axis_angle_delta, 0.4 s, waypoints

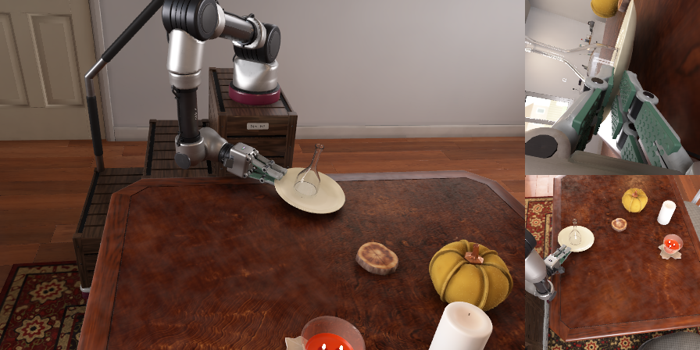R 269 -498 45, 81 -58 -13, -10 7 -99, 10. Camera 15 -1547 695, 17 84 -52, 99 -16 7

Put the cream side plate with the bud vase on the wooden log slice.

position: 2.0 -4.1 3.5; rotation: -0.47 -0.62 -0.63 4.8; gripper: 0.0
